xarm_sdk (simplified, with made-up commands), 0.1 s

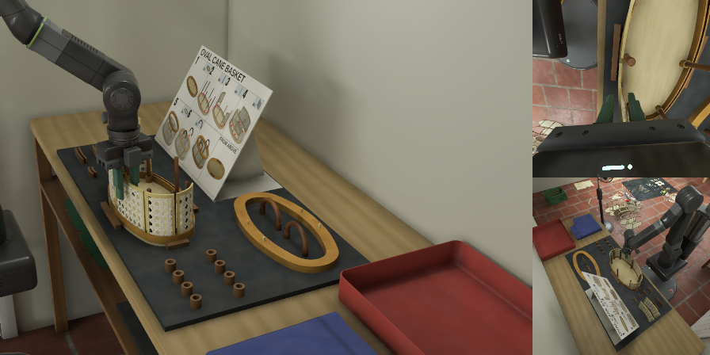R 369 -171 108, 0 -1 -100, 99 17 0, 24. Base. Camera -58 -1510 824, 45 78 -44, 87 -49 4
arm.set_servo_cartesian([369.4, -170.9, 107.8, -179.8, 0.4, 99.8])
arm.set_gripper_position(188)
base.move(0.0, 0.0, 0.0)

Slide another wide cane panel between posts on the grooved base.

arm.set_servo_cartesian([368.9, -170.8, 108.4, -179.8, 0.5, 99.8])
base.move(-0.1, 0.2, 0.0)
